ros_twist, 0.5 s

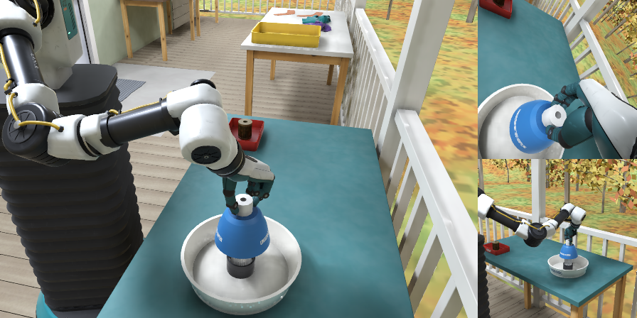R 486 -494 195, 0 0 -100, 78 63 0, 30, tips 15 25 124, 24 69 125, 6 69 125, -10 43 56, -22 42 51. Base. Camera 410 -1043 642, 10 84 -53, 99 -10 2

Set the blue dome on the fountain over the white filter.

twist: {linear: {x: -0.001, y: -0.002, z: -0.058}, angular: {x: -0.01, y: 0.01, z: 0.31}}
gripper: {position: 0.015}
thumb: {thumb_x: 0.000, thumb_y: 0.000, thumb_z: 0.000}
index: {index_x: 0.000, index_y: 0.000, index_z: 0.000}
middle: {middle_x: 0.000, middle_y: 0.000, middle_z: 0.000}
ring: {ring_x: 0.000, ring_y: 0.000, ring_z: 0.000}
little: {little_x: 0.000, little_y: 0.000, little_z: 0.000}
cmd_vel: {linear: {x: 0.000, y: 0.000}, angular: {z: 0.000}}
